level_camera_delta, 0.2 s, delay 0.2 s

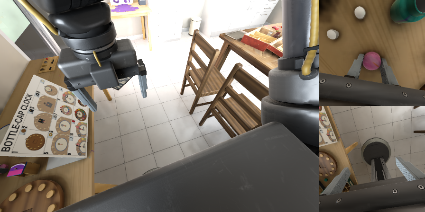R -96 215 176, 0 100 0, 94 0 34, 110. L -787 646 79, 1 100 0, 94 0 -35, 40. Base. Head -20 54. Camera 659, 0 81 58, 100 0 0

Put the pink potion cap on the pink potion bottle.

R500500500 L500490500500500500490 B500500500 E501500
